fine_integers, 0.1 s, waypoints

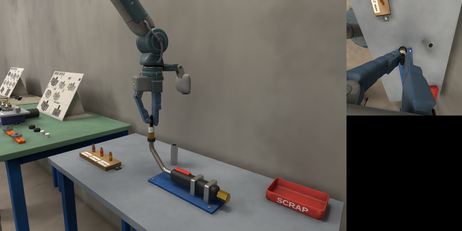R 585 -93 187, 1 -1 -100, 94 -34 1, 10. Camera 130 -625 369, 70 68 -22, 70 -71 2
58471,-9323,18693,25615,17930,65,956

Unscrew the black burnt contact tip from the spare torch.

58413,-8751,18759,14056,28007,12,26
